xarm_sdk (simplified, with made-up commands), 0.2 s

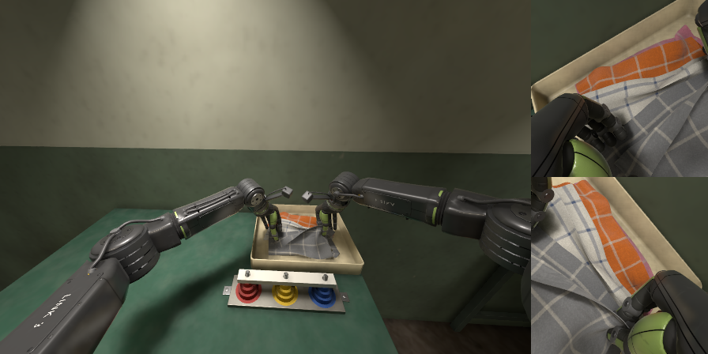R 602 -185 854, -25 -8 -97, 96 14 -26, 0, tips 16 47 123, 23 53 126, 8 51 126, -12 47 122, -27 49 109. L 600 -21 850, -23 -27 -93, -97 16 20, 40, tips 15 -19 124, 21 -74 125, 4 -75 125, -13 -75 121, -27 -77 109. Base. Camera 116 3 1308, 90 4 -44, 4 -100 0
right.set_servo_cartesian([601.9, -185.4, 854.5, -165.1, 2.5, 99.3])
right.set_gripper_position(0)
right.move_thumb(16.1, 46.5, 123.4)
right.move_index(23.0, 52.8, 126.5)
right.move_middle(7.9, 51.4, 126.0)
right.move_ring(-12.5, 46.7, 121.8)
right.move_little(-27.2, 49.1, 108.9)
left.set_servo_cartesian([599.8, -20.7, 850.4, 168.2, -17.4, -96.1])
left.set_gripper_position(358)
left.move_thumb(15.1, -19.1, 124.4)
left.move_index(20.8, -74.4, 125.3)
left.move_middle(4.1, -74.6, 125.4)
left.move_ring(-12.6, -74.5, 121.5)
left.move_little(-27.4, -76.8, 109.2)
base.move(0.0, 0.0, 0.0)

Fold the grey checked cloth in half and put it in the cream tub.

right.set_servo_cartesian([601.8, -185.4, 854.6, -165.1, 2.5, 99.3])
right.move_thumb(20.3, 82.2, 101.4)
right.move_index(18.2, 27.0, 113.8)
right.move_middle(4.6, 38.6, 119.1)
right.move_ring(-12.5, 46.6, 121.8)
right.move_little(-27.1, 49.1, 108.9)
left.set_servo_cartesian([606.4, -20.9, 852.1, 170.1, -16.6, -96.6])
left.set_gripper_position(356)
left.move_thumb(14.9, -19.2, 124.3)
left.move_index(20.8, -74.8, 125.4)
left.move_middle(3.6, -75.1, 125.5)
left.move_ring(-12.9, -73.8, 122.0)
left.move_little(-27.3, -76.9, 109.1)
base.move(0.0, -0.2, 0.0)
